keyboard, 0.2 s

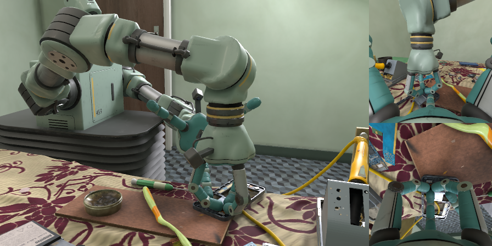R 68 281 493, 2 100 -6, -40 6 92, 6, tips 0 -11 133, 10 6 133, -9 5 133. L 39 164 548, 7 -34 -94, -88 -46 10, 142, tips 0 109 127, 94 -54 129, -96 -55 129. Camera 292, 0 26 97, 100 0 0

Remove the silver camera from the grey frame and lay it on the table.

R> r2 x6
